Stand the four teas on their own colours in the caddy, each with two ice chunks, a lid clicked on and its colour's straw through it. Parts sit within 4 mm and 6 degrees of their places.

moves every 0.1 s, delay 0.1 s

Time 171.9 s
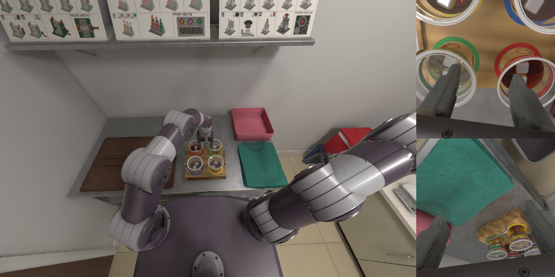C554 R614656316469593518450500413094e590551285 L494688370500600501400500506060e475582323

Re501500500 L449501477499496501500e474482497
L449501476500497501500
L449501477500497501500
L449501476499496501500
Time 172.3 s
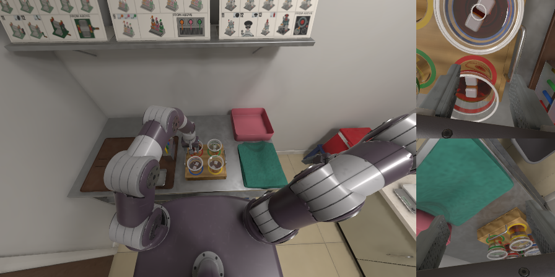C554 R614657316468593518450500413094e591552285 L472689360501600501400501501060e464575320

L449501477499496501500
L448504479500497500500
L447507482500497500534
L446511486500496501500
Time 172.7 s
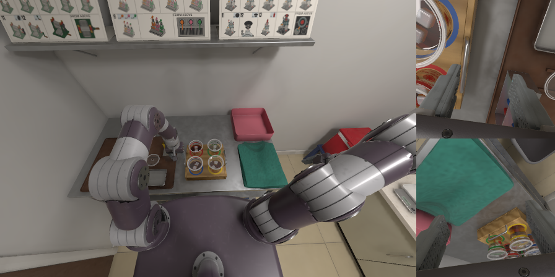C554 R614657316468593518450500413094e591552285 L452690351501600500400501496060e451572318

L447515491500496501500
L449521497500497501500
L451525502500497501500
L454529507500497501500
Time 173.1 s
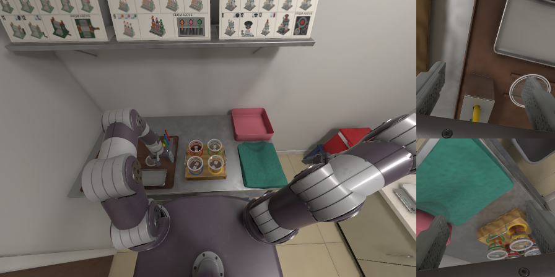C554 R614656316468593518450500413094e591552285 L430697348501600500400501491094e436577319

L456532511500497501500
L458532513500497501500
L461530513500497502500
L468524510501498502500
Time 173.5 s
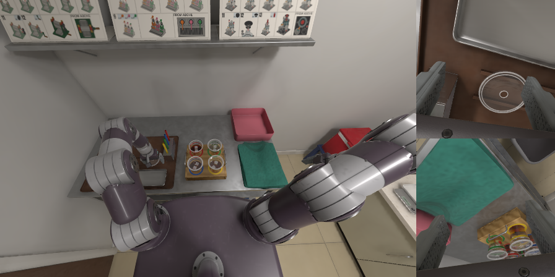C554 R614656316469593518450500413094e591552285 L412710352501600499401501487094e424591322

L476517507501498501500
L487509503
hold
hold
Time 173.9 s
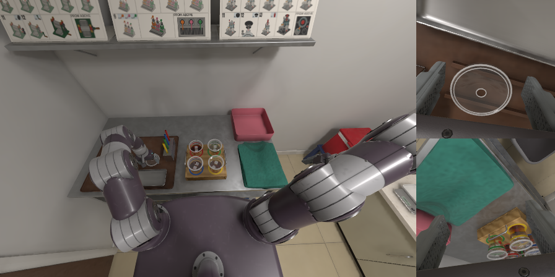C554 R614656316469593518450500413094e591552285 L402718355501600499401501484094e418602323

hold
hold
hold
L500500500
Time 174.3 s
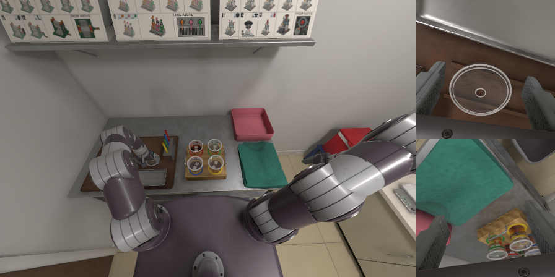C554 R614656316469593518450500413094e591552285 L402718356500600500401500484094e418602323

hold
hold
hold
L499510500
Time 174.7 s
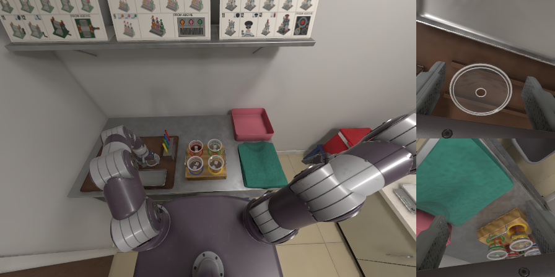C554 R614656316469593518450500413094e591552285 L402718356500600500401500484094e418602323

L499521501
L499522502
L499518503
L498510506
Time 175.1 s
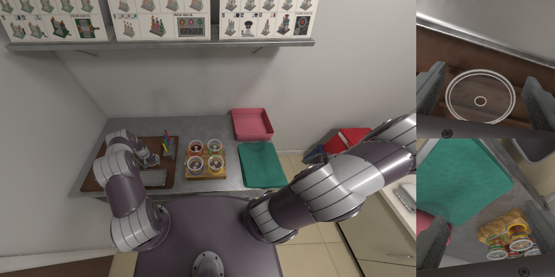C554 R614656316469593518450500413094e591552285 L402725357500600499401500484094e418609324

L498503509
L499499506
hold
hold
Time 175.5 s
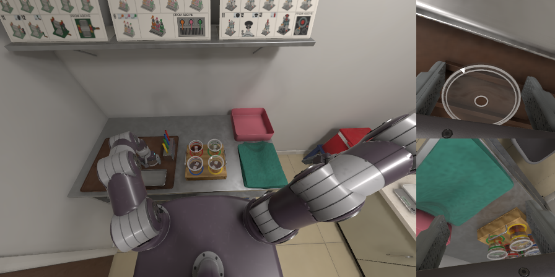C554 R614656316469593518450500413094e591552285 L401728360500600500401500484094e418613325

L500500498500500500495
hold
L500499499500500500495
hold
